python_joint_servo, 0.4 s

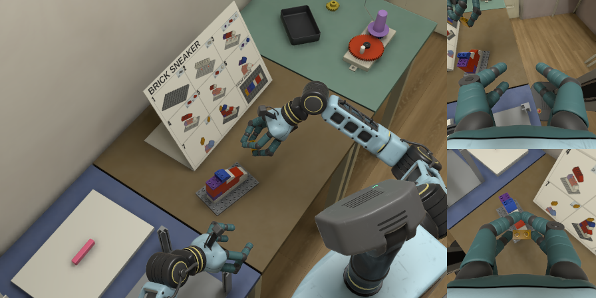R joints 29 42 -19 103 77 -75 56, 544 -176 172, 35 63 -70, 87 -49 0, 0, tips 19 -7 131, 19 6 131, -19 23 131, -19 -22 131. L joints 32 65 -41 136 -78 54 -128, 338 52 209, 0 -82 -57, -100 -1 1, 44, tips 19 30 131, 19 -30 131, -19 -31 131, -19 30 131. Torso joints 723. Base. Camera -96 421 1446, 44 -35 -83, -64 -77 -2
right.servo_j([0.508, 0.739, -0.337, 1.790, 1.346, -1.311, 0.983])
right.gripper.move(0.000)
right.move_thumb(0.019, -0.007, 0.131)
right.move_index(0.019, 0.006, 0.131)
right.move_middle(-0.019, 0.023, 0.131)
right.move_ring(-0.019, -0.022, 0.131)
left.servo_j([0.560, 1.138, -0.720, 2.373, -1.364, 0.938, -2.235])
left.gripper.move(0.044)
left.move_thumb(0.019, 0.030, 0.131)
left.move_index(0.019, -0.030, 0.131)
left.move_middle(-0.019, -0.031, 0.131)
left.move_ring(-0.019, 0.030, 0.131)
torso.move(0.723)
base.move(0.000, 0.000, 0.000)

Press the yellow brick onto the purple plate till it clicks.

right.servo_j([0.737, 0.501, -0.530, 1.556, 1.381, -1.421, 0.753])
right.move_thumb(0.019, -0.005, 0.130)
right.move_index(0.019, 0.002, 0.129)
right.move_middle(-0.019, 0.018, 0.130)
right.move_ring(-0.019, -0.017, 0.130)
left.servo_j([0.558, 1.140, -0.719, 2.374, -1.362, 0.937, -2.236])
left.move_index(0.019, -0.031, 0.131)
